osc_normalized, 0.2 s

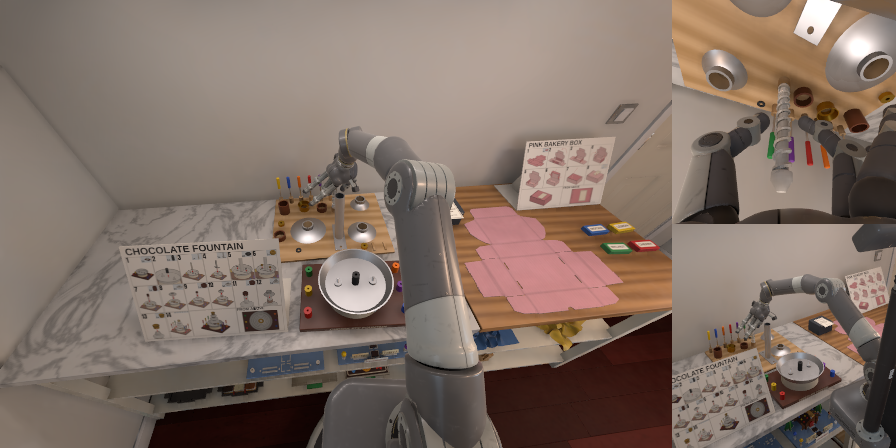R 847 194 146, 33 19 -92, -50 87 0, 39, tips 0 -32 176, 30 125 157, 0 30 178, -30 125 157. Base. Camera 21 160 782, 70 3 -71, 4 -100 0

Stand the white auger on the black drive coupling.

[0.046, 0.021, -0.038, -0.002, 0.008, -0.003, 0.49, 0.000, 0.000, 0.000, 0.000, 0.000, 0.000, 0.000, 0.000, 0.000, 0.000, 0.000, 0.000, 0.000, 0.000, 0.000]
